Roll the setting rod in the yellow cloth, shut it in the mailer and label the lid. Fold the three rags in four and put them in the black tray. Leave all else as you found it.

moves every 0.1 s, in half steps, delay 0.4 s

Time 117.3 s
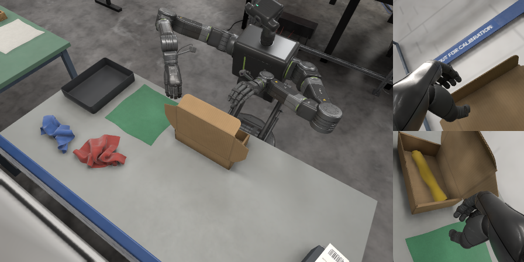C553 R483720467500600500518500402025t515527624i521567625m504567625r487567621l472569609e466688565 L542696431437541434528591530050t515486624i521420625m504421625r487420621l473418609e634696413

Lt507513502i500495501m500486501r500487500l501490498
Lt506513501i501486499m501486501r500487500l500488497
Lt502511501i502486499m501486500r499487499l497489497
Lt499513498i502486498m501486499r498487498l495489496
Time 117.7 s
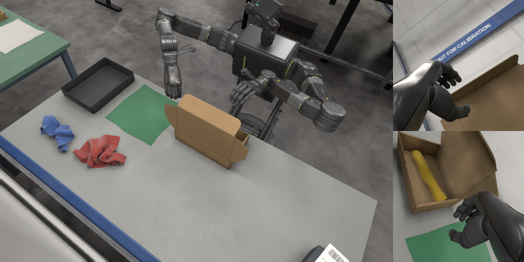C553 R483720467500600500518500402025t515527624i521567625m504567625r487567621l472569609e466687566 L543696431437542434529591531050t515486624i521420625m504421625r487420621l473418609e636694413

Lt499512497i502487497m500486498r498487498l495490496
Li501487496m500486497r499487497l497491496
Li501487496m500486497r499487496l498492496
Lt500502500i501487495m500486496r499487495l498494496
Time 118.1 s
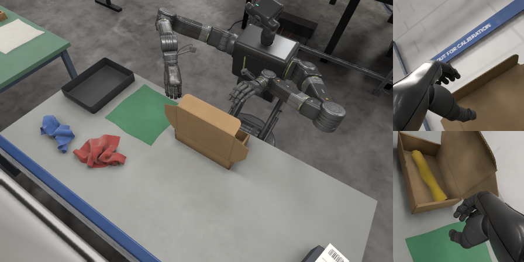C553 R483720467500600500518500402025t515527624i521567625m504567625r487567621l472569609e466687566 L543696431438542434529591531080t521500626i521407625m504405626r487406621l473407607e635694413

Li501487494m500486495r499487494
Li501488493m500487494r499487494l499496497
Li501488493m500487493r499488493l499496497
Li501489493m500487493r499489493
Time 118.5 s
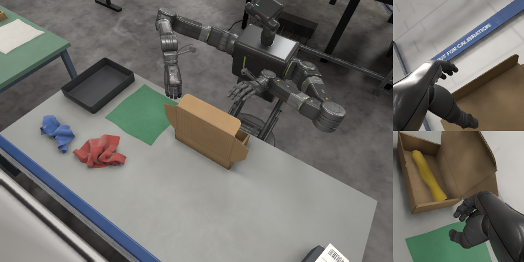C553 R483720467500600500518500402025t515527624i521567625m504567625r487567621l472569609e466687566 L543696431438542434529591531096t520512623i523390621m505387623r485389618l468396602e635694413

Rt504490500i500508500m500508500r500508500l500509500 Li501490492m500490494r499491493l499496497
Rt504474500i500512501m500510501r501512502l503506500 Li501495495m500493496r499493495
Rt506476502i499514501m500514503r501513502l502512499 Li501496496m500495497r500495497
Ri500514500m500514502r500513501l501512498 Lm500496498r500497498l498496497
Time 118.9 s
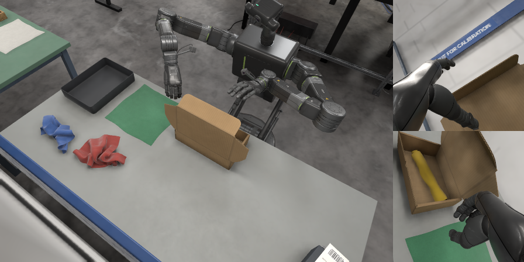C553 R483720467500600500518500402025t515527624i521567625m504567625r487567621l472569609e466687566 L543696431438542434529591531096t520513623i525375614m505370617r484373611l467392600e635694413

Rt501488500i501514500m501514502r499514500l498512498 Lm500496498r500497498
Rt499486498i502514499m501514501r499514500l497511498 Li500495496m500496498r500497497l498496497
Rt499487497i502514498m500514500r499514499l496511497 Lm500496498l499496497
Ri502514497m500514499r499514498l497511497 Li500496495m500496497r500497498l499496497
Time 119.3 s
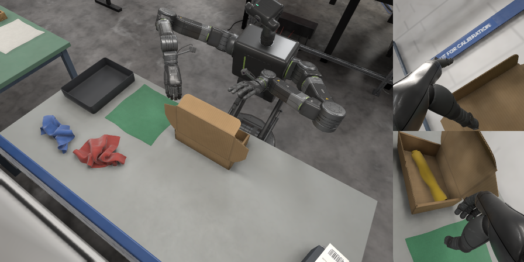C553 R483720467500600500518500402056t519507625i521578626m504577626r488578623l474577609e466687566 L543696431438542434529591531096t520513623i526368609m505359611r483363603l467390598e635694413

Ri501514497m500514498r499514497l497511496 Li501496495m500496497l499497497
Ri501513496m500514498r499514496l497510495 Li501495494m500496496l499497496
Ri501513495m500514497r499513495l497510494 Li501495494m500497497r500498498
Ri501511495m500514496r498513495l497510494 Lm500497497
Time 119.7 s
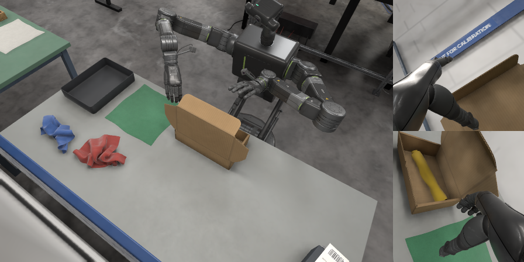C553 R483720467500600500518500402089t520490624i522595626m505595629r487595623l471592606e466687566 L543696431438542434529591531096t520513623i526363605m505354608r483359600l465386595e635694413

Ri501511494m500514495r498513494l497510493 Ll499497497
Ri501510494m500514494r499513493l497509493
Ri501509494m500513493r499512492 Ll499497497
Ri501509493m500513492r499512492l498506494 Ll499497496
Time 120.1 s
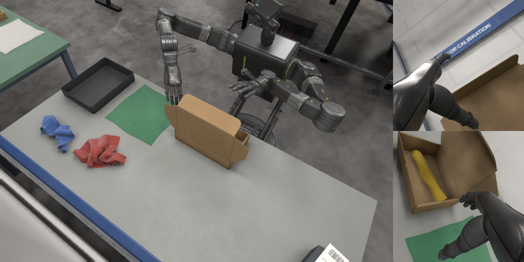C553 R483720467500600500518500402096t520487623i524612621m505612626r486612619l467605601e466687566 L543696431438542434529591531096t520513623i527358599m505349604r483357599l464383593e635694413

Ri501509493m500513491r499511491l499504495 Ll499497496
R504498502i501509492m500512491r499509493l499504495 Ll499497496
Ri501509491m500509493r499507494l499504495
Ri501508492m500506495l499503497
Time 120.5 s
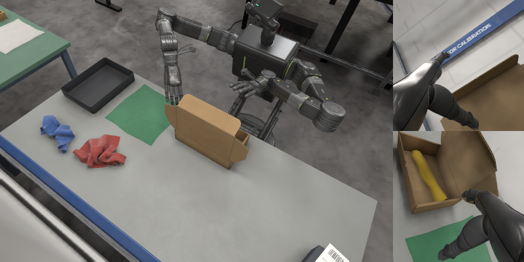C553 R483720467500600500518500402096t520487623i525625614m505630619r484628611l464617592e466687566 L543696431438542434529591531096t520513623i527357597m505347602r483355597l464381591e635694413

R503496500i501507492m500504497r500504496
R504496499500502497500m500503498 L504496502504500502500
R507494499502506493500m500503498 L508492504510502502500l499497496
R512494498503512487500i500501499m500503498 L511488504518502503500
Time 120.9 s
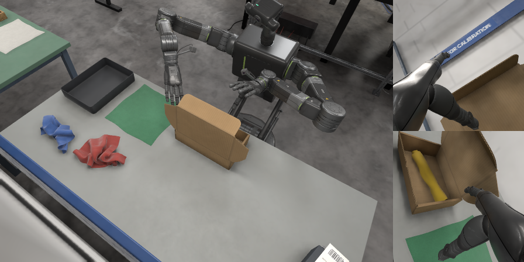C553 R484720467500600500518500402096t520487623i526636605m505645609r483641601l462622587e466687566 L543696431438542434529591531096t520513623i527357597m505347602r483355597l463380589e635694413

R516490497501516483500m500503497 L514484504527500504500
R517490496502518477500m500503497 L517482504531500506500l498497496
R516488497503520476500m500502498 L518482503534500506500
R516490497503520476500 L518484500534500506500e518496500
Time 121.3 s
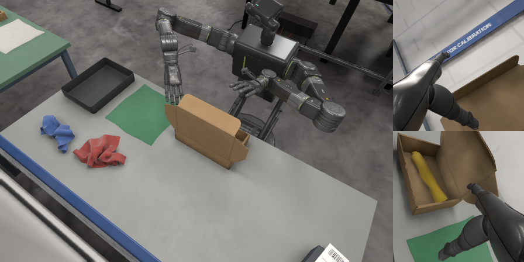C553 R484720467502600500516500401096t520487623i527643597m505650605r483645597l462624585e466687565 L543695431437544436529590533096t520513623i527357597m505347602r483355597l463380589e636694413

R515488496502520477500 L517484499534500506500l499497496e520492502
R513488497502520477500 L520484499534502506500
R512488498503520479500 L520486499534502506500l499497496
R510486499503520479500 L519488497534500506500l499497496
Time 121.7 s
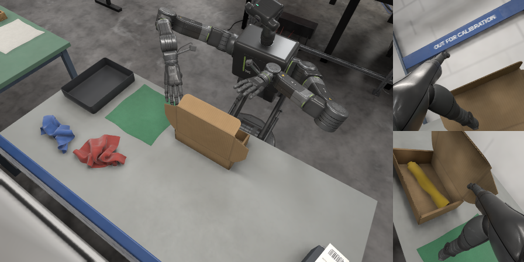C553 R487718466517599501503501400096t520487623i527643597m504653602r483645597l462624585e466687565 L546693432435554447526582551096t520513623i527357597m505347602r483355597l462379588e638694413

R510488499503520476500 L519490495534500506500l499497496
R507488499503520476500 L518490493534500506500
R507488499503520476500 L519490492534500506500
R507488499502520477500 L519490492534502506500
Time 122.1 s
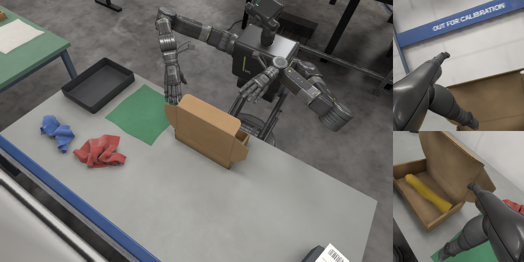C553 R490716465533594500489503401096t520487623i527643597m504654602r483645597l462624585e466687565 L549690432432563462523568570096t520513623i527357597m505347602r483355597l462377586e643693414

R508488501503520479500 L522492492534502506500
R507488502503520479500 L521494490534500506500
R504488502503520476500 L521494490532500504500
R504488502503520476500 L519494489534500506500e534508506
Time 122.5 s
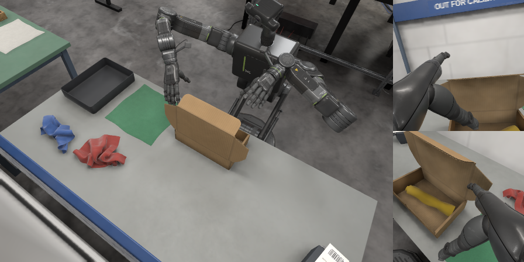C553 R492714465548588496476509403096t520487623i527643597m504654602r483645597l462624585e466687567 L552689432429567478521550584096t520513623i527357597m505347602r483355597l461374582e647695414

R504486502502520477500 L519494489534502506500e535510507
R504486502502520477500e499510511 L522496489534502506500
R504488502503520479500e499510511 L524498488532500504500
R503488503505520478500 L522498486532500504500
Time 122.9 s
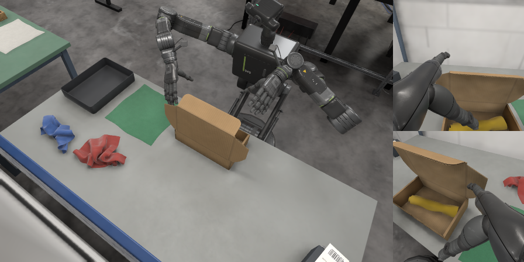C553 R494711465561579490464516408096t520487623i527643597m504654602r483645597l462624585e466687569 L556688430427568495520529594096t520513623i527357597m505347602r483355597l461374582e653698414

R503486503503520476500 L520498486534500506500
R503486503502520477500 L520498486534502506500
R503486503502520477500 L522500486534502506500
R501486504503520476500 L522498486534500506500
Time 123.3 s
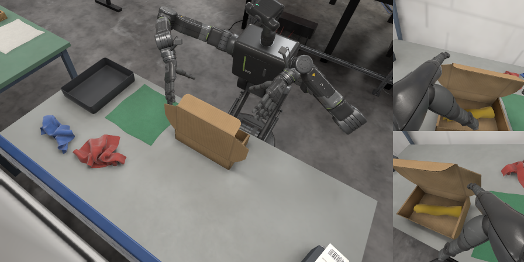C553 R494709464571568482454525415096t520487623i527643597m504654602r483645597l462624585e466689571 L560687428424564512520506598096t520513623i527357597m504347602r483355597l461374582e660701416

R503488503503520476500 L521500485534500506500
R501488502503518479500 L521500485532500504500
R501486504503520479500 L521502485534502506500
R501486504502520477500 L522500486534502506500
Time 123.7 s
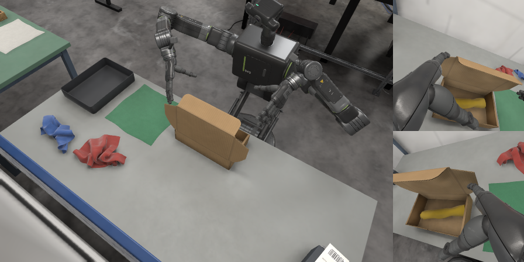C553 R495706464578556472447535423096t520487623i527643597m504654602r483645597l462624585e467690574 L564687426422556527521483596096t520513623i527357597m505347602r483355597l461374582e666704417

R501486504502520477500 L522502486534500506500
R496484498507516481500 L519502476528502500500
R488480489512510490500 L511506460519506492500
R475480474517506496500 L500512440512508487500
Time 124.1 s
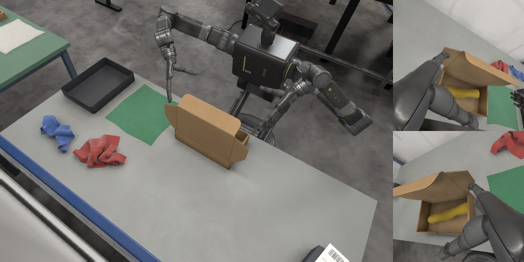C553 R495703464581544462443546432096t520487623i527643597m504654602r483645597l462624585e467691576 L568687423420545540522461589096t520513623i527357597m505347602r483355597l461374582e671708419

R461478460520504499500 L489522418511510483500
R457480452520502499500e499464430 L481524412510510481500
R461484454520502499500e500472429 L476520421509510482500
R471488459516502497500 L471514441507506486500
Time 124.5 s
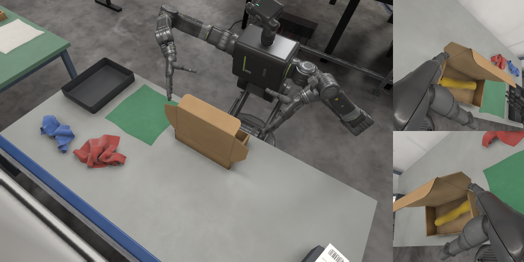C553 R494700463582536455443557441096t520487623i527643597m504654602r483645597l462624585e467689577 L571688418421536549524444579096t520513623i527357597m505347602r483355597l461374582e673710420

R483490464510502499500 L468510462504502492500
R497492466506502500500 L465506480500500494500
R507494465506500500500 L458504491500500494500
R511496467 L456502498502498496500
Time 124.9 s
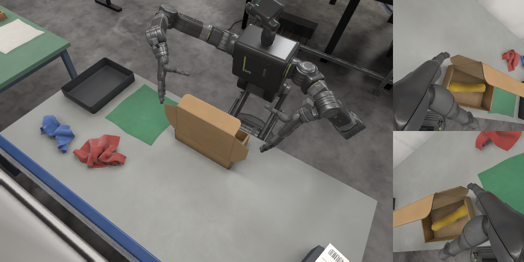C553 R486696454581541459442565451096t520487623i527643597m504654602r483645597l462624585e467682563 L568693401429541558522435572096t520513623i527357597m504347602r483355597l461374582e662709416

R511500473503500500500 L461502504502498496500e471488496
R510498484 L477500506
hold
hold
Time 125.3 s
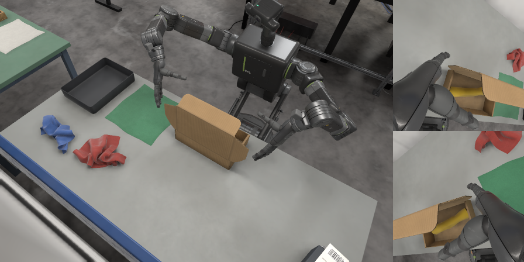C553 R484695446581543461442569456096t520487623i527643597m504654602r483645597l462624585e469678553 L561695395433543560520432570096t520513623i527357597m505347602r483355597l461374582e652708413

R501498502
L501498502
hold
hold
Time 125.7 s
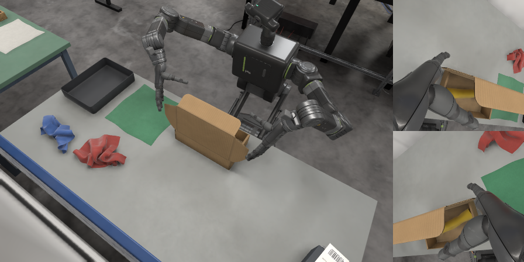C553 R485695442581544462442569457096t520487623i527643597m504654602r483645597l462624585e470677549 L555695395433544560518431570096t520513623i527357597m505347602r483355597l461374582e648706413

R500498503 L500498503
hold
hold
hold
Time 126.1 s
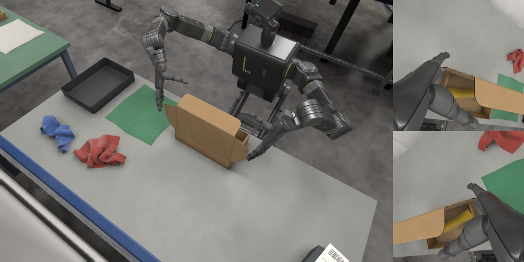C553 R485695442581544461442569457096t520487623i527643597m504654602r483645597l462624585e470677549 L555695395433544560518431570096t520513623i527357597m504347602r483355597l461374582e648706413

R503498500 L498498504
R507498499 L495498507
R510498499 L491498511
R511498501 L490498513
R513498503 L492498515
R513498503 L496498514
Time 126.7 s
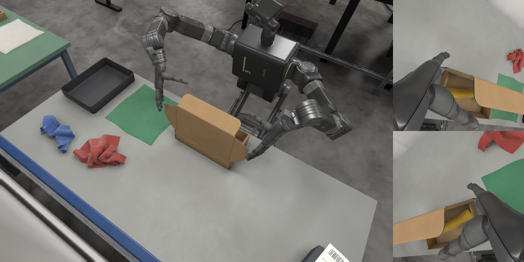C553 R485695442581543461442569457096t520487623i527643597m504654602r483645597l462624585e470677549 L555695396433544560518431570096t520513623i527357597m505347602r483355597l461374582e647706412

R512496505500502500500 L499498514
R511498507 L503496513500498500500
R512498511500504500500 L506496516500496500500
R513498512500504500500 L509498516
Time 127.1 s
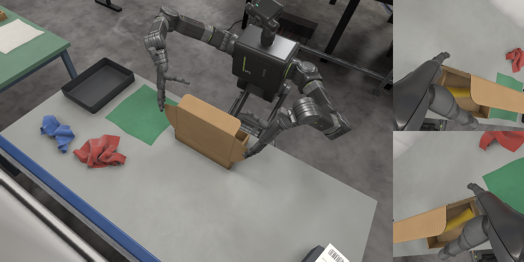C553 R488695442581544461442569457096t520487623i527643597m504654602r483645597l462624585e470676549 L553695398433544560518431570096t520513623i527357597m505347602r483355597l461374582e646706412

R514496514500504500500 L507498518500496500500
R516498513500506500500 L505498519501494502500m500500501
R516498510500506500500m499499501 L503496519501494502500m499501502
R516496510500508500500m499498502 L503498519500494500500m499503504
